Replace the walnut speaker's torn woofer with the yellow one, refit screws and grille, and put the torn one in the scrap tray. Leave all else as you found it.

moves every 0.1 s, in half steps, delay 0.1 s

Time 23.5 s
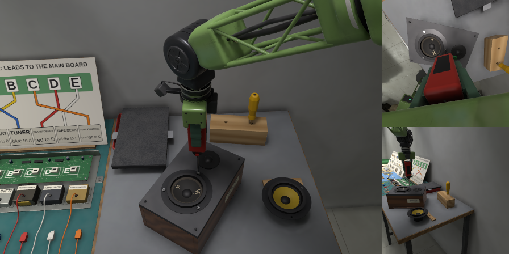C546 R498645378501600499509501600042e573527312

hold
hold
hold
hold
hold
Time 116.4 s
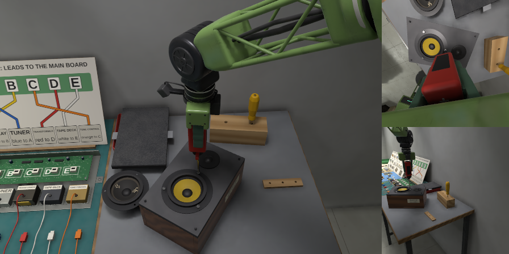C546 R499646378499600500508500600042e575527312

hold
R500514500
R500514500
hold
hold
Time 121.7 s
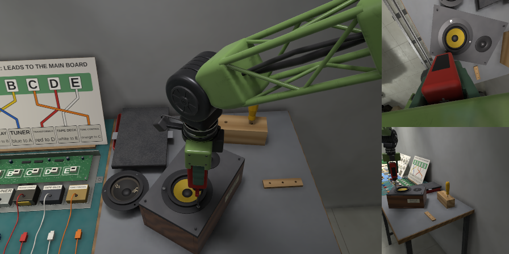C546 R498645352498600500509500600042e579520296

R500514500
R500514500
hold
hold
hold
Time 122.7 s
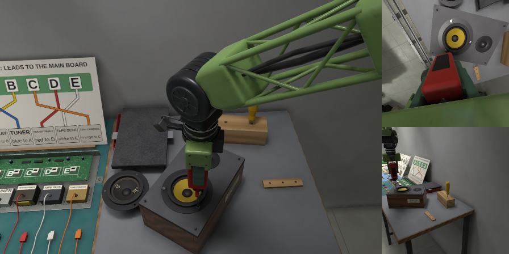C546 R498646352498600500509500600042e579520297

R499514503
hold
R500514500
R500514500
hold
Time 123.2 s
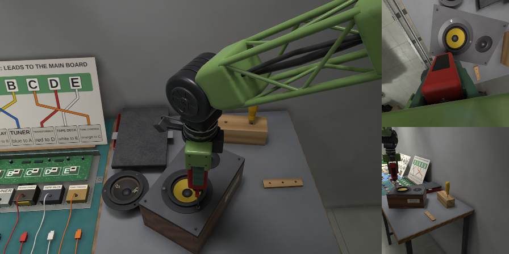C546 R498646352498600500509500600042e578520297

hold
R500498500500500500500
hold
hold
hold
hold
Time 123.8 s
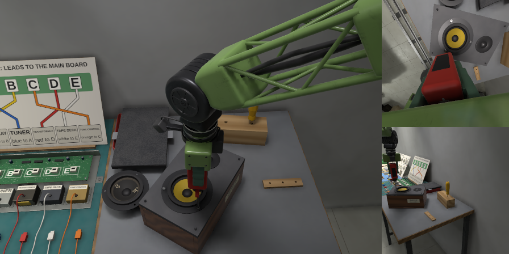C546 R498646352499600500508500600042e578520297

R500500500500502500500
R500502500
R500504500500502500500
R500508500
R500510500
hold
R500512500
hold
R500514500
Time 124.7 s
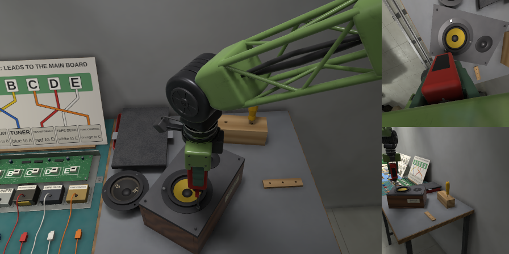C546 R498646352498600500509500600042e578520297

hold
hold
hold
hold
hold
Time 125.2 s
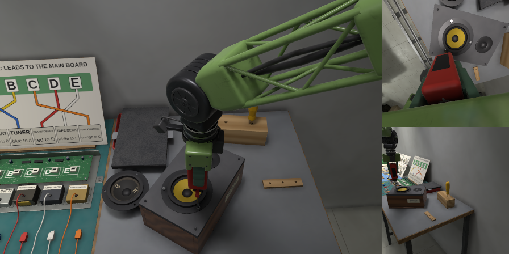C546 R498646352498600500507500600042e578520297

hold
R500508500500500500500
R500500500500496500500
R500478500
R497456502
R477444513500502500500
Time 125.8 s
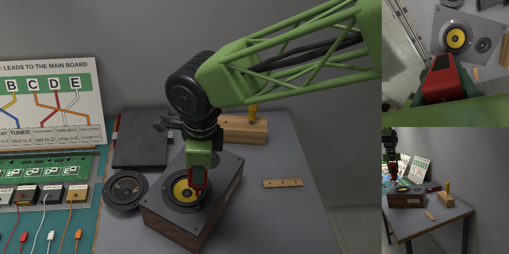C546 R498643353499600500506500600042e579520296

R452454529
R433474540500502500500
R425492542500504500500
R425508542
R436518538500502500500
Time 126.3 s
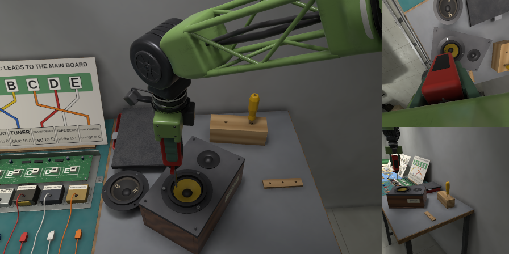C546 R483636362499600499508501600042e572524301

R464526522501502502500
R488532507
R499520498
hold
R502498499
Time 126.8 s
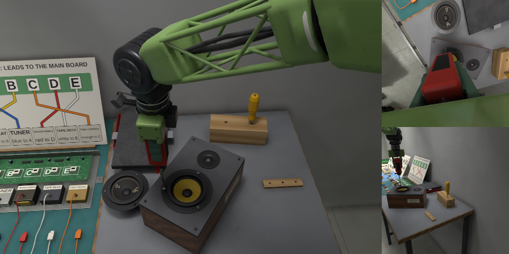C546 R476642366499600500509500600042e563530306

hold
R500500500
R500506500
R500514500502500499500
R500516500
R500514500
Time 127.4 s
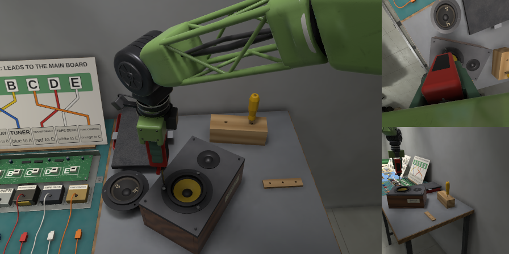C546 R476644366499600500509500600042e563531306

R503512501
R503512501
hold
hold
hold
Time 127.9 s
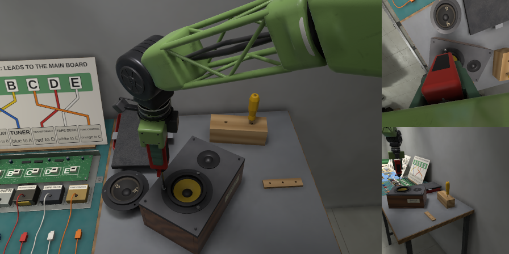C546 R476645366498600500509500600042e562531307

R500514500
hold
hold
R501514502
hold
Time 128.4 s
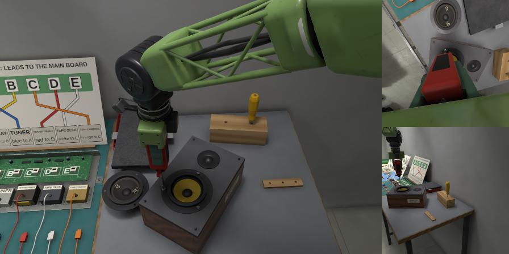C546 R476645366498600500509500600042e562531307

hold
hold
hold
R501514502
hold
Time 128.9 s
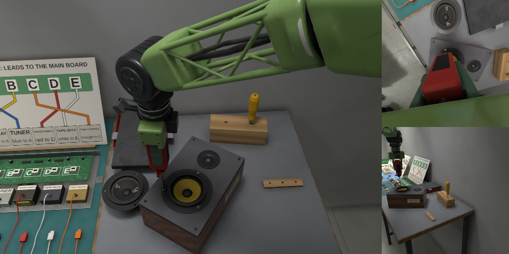C546 R476646366498600500509500600042e562531307

hold
R500514500
hold
hold
R501514502
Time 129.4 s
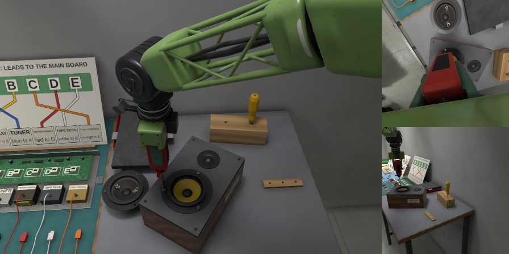C546 R476646366499600500509500600042e562531307

hold
hold
hold
R501514502
hold
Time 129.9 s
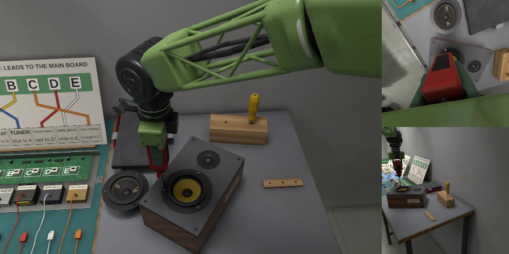C546 R476646366498600500509500600042e562531307

hold
R500514500
hold
hold
hold
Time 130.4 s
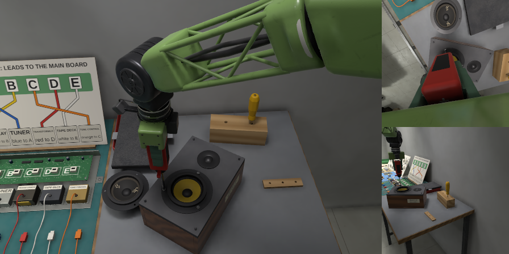C546 R476646366498600500508500600042e562531307

hold
hold
hold
hold
hold
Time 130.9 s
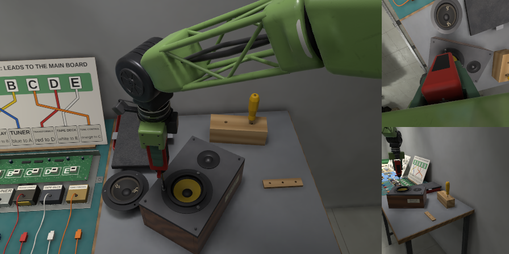C546 R476646366499600500507500600042e562531307

hold
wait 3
R501508502499498498500
R501500502499494498500
R503474501
R507450508
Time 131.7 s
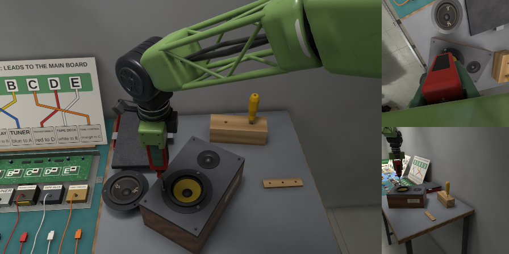C546 R476646366499600499505501600042e562531307

R526452538
R544478574
R553492592500502500500
R555494591
R554496589
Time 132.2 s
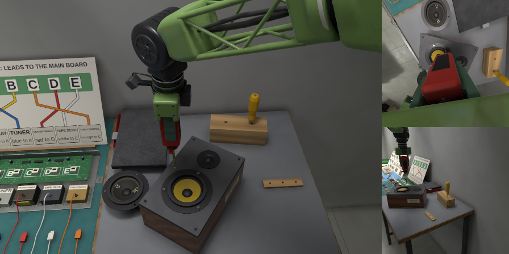C546 R485638379499600500506500600042e568530312

R555498591
R555498591500502500500
R557498590
R556500588
R554502589
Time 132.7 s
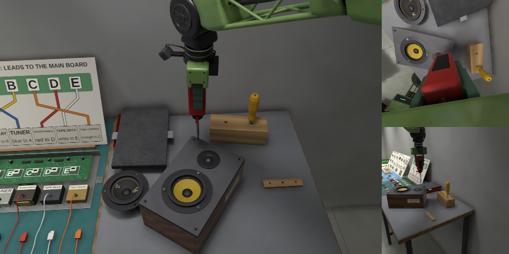C546 R500638404499600499507501600042e574533325

R554508589502502499500
R554510589
R553516587
R552526585500502500500
R543546570
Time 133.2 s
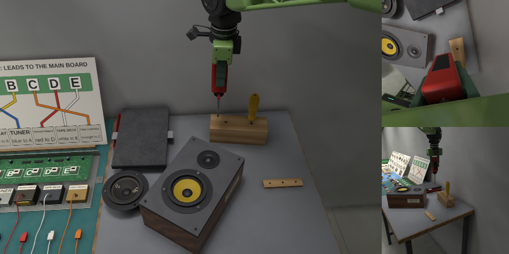C546 R515640429500600500508500600042e579539340

R531564551
R515562526
R504550507
R501526497
hold
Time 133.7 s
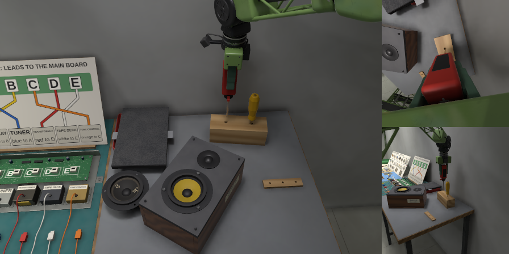C546 R523655441499600500508500600042e580547351

hold
hold
R497512499501502502500
R497526499
R499536498
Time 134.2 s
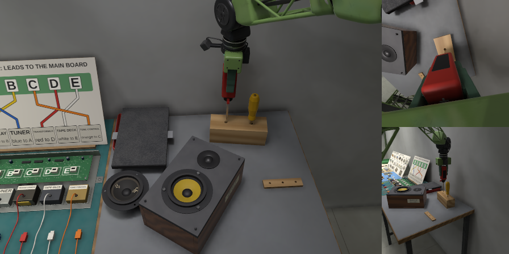C546 R523657441499600500509500600042e579547351

R499542498
R500548500
R500552500
R500546500
R500534500
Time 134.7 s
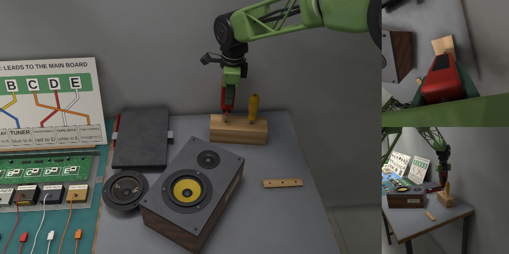C546 R522670441499600500509500600042e577551355

R500516500
R500504500500500500520
hold
hold
hold
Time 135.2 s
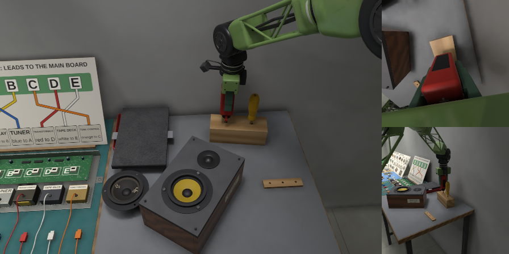C546 R522675441499600500509500600049e576553356

hold
hold
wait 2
R471494502
R440488504501498502500
R421492503501482502500
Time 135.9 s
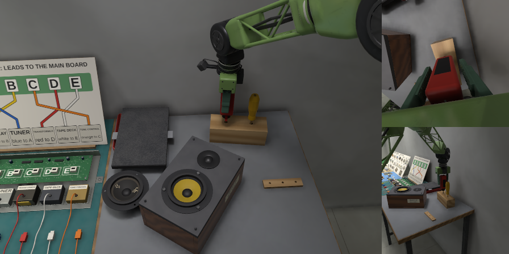C546 R518674441499600500509500600062e575554356

R420496501500464504500
R427504497500452504500
R439506493503444505497
R441510492504440507500
R442510494504438507496
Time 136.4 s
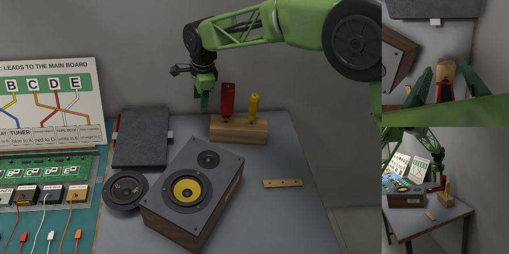C546 R498674440495600500468498595059e564560357

R444510494504440507500
R443512493505440509500
R443510493507440508500
R443510493506440506500
R443510493508440507500
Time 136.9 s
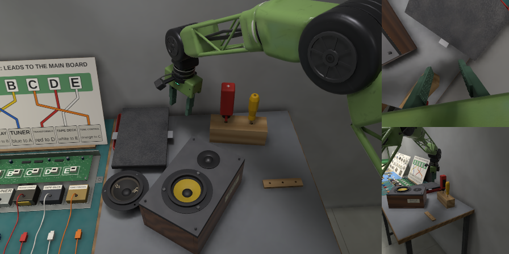C546 R482677439488599500421491561057e557566357

R443512493508440507496
R445508492508440507500
R444510494508440507496
R443512493511442508500
R442512491511442508500
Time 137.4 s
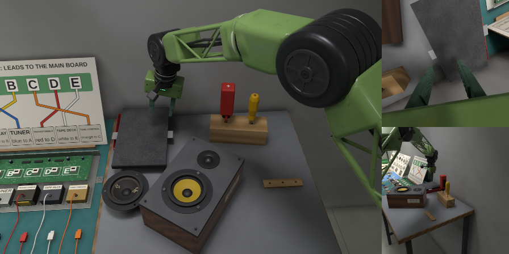C546 R467680437482598500402483506052e549573357

R443508493511440508500
R444512494513440507500
R443512493514442508500
R445508492514442508496
R446510494516442507500
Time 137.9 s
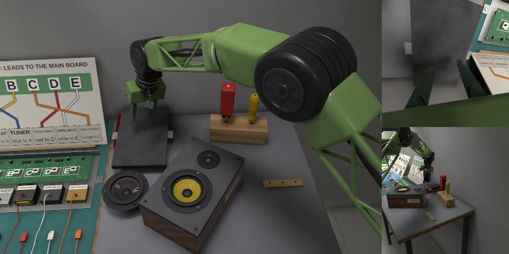C546 R451683435476597500416479450052e541580357

R443512493516442507497
R443510493516442507500
R444512495517442506500
R446512494518442508500
R446510494518442508497
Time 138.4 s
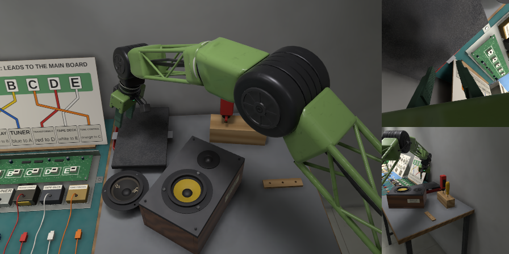C546 R435686433471596499458486410047e534589357

R449514494518444508500
R455520493517448506500
R475534496514466504500
R491544500506484503500
R500528500
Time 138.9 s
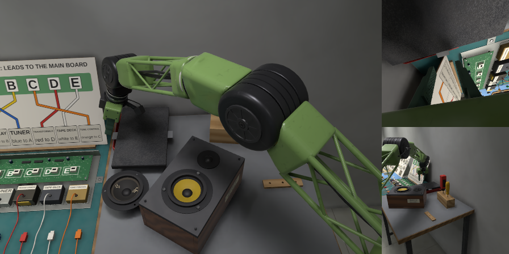C546 R424693431466594499501500400044e527598357

R501510502
hold
R500500500500500500500
R500504500
R500518500
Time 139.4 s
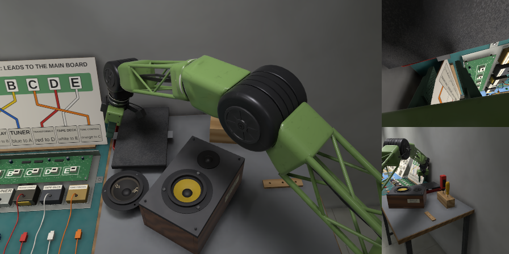C546 R424695432465594499502500400044e527599358

R501534502502498499500
R500538500
R500530500500500500500
R500516500
R500506500
